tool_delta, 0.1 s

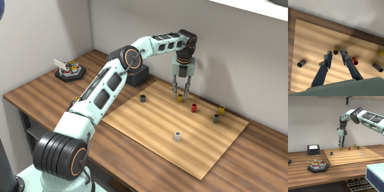R 173 849 1151, 0 100 6, 99 0 -13, 33. Base. Camera 907, 1 60 80, 100 -1 0

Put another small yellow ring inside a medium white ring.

R500500499500500500500 B500500500
